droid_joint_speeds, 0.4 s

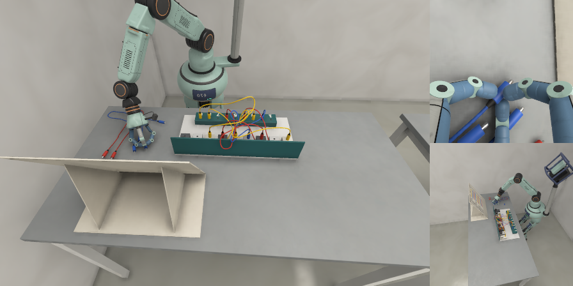R joints 41 39 101 76 36 -61, 502 -294 11, 56 16 -81, 64 -71 30, 11, tips 0 -14 132, 10 5 130, -12 9 132. Torso joints 255. Base. Camera 1130 -36 688, -67 6 -74, 11 99 -2

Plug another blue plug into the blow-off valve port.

[0.02, -0.17, 0.01, -0.22, 0.06, 0.25, 1.00, 0.000, 0.005, -0.004, -0.003, -0.002, 0.001, 0.004, -0.004, -0.005, 0.000, 0.000, 0.000, 0.000]
